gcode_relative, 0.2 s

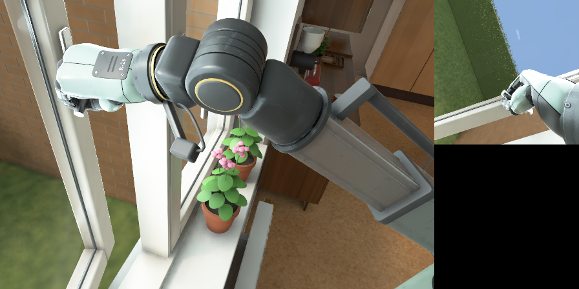R 470 689 1463, 68 12 -72, 28 87 40, 0, tips 15 49 121, 20 55 125, 4 44 123, -12 53 119. Camera 78 705 1692, 67 -41 -62, -45 -89 10

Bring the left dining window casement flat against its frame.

G91 G1 X-4.2 Y3.4 Z8.3 A7.0 B3.5 C1.5 S0.0
